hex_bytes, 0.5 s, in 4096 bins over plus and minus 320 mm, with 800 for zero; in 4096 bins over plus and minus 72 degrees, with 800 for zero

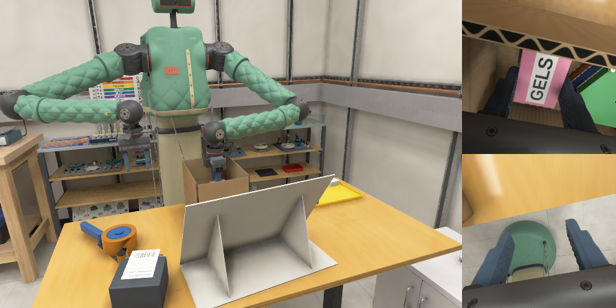R -364 368 1051, 0 100 0, -95 0 -31, 60. L -72 459 1082, 0 100 1, 32 1 -95, 45. Base. Camera 570, -1 30 95, 100 3 0

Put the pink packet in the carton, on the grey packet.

8028038028008008007528007FE8917F78007FE799800800800
